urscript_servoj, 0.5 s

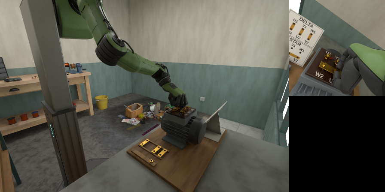R joints -20 46 94 -80 107, 298 -546 188, 3 -12 -99, -4 -99 12, 2, tips 18 35 105, 19 58 107, 6 44 63, -10 42 56. Torso joints 944. Base. Camera -271 -862 469, 68 66 -32, 70 -72 -1
servoj([-0.3505, 0.7945, 1.6421, -1.3915, 1.8622])
rq_move(251)
set_thumb([0.018, 0.035, 0.105])
set_index([0.019, 0.058, 0.107])
set_middle([0.006, 0.044, 0.063])
set_ring([-0.010, 0.042, 0.056])
set_torso([0.944])
set_base([0.000, 0.000, 0.0000])

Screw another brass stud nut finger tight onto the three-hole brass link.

servoj([-0.0560, 0.6601, 1.4164, -1.7885, 2.3872])
rq_move(255)
set_thumb([0.018, 0.037, 0.104])
set_index([0.019, 0.054, 0.105])
set_middle([0.006, 0.045, 0.063])
set_ring([-0.011, 0.043, 0.056])
set_base([0.000, 0.000, 0.0002])
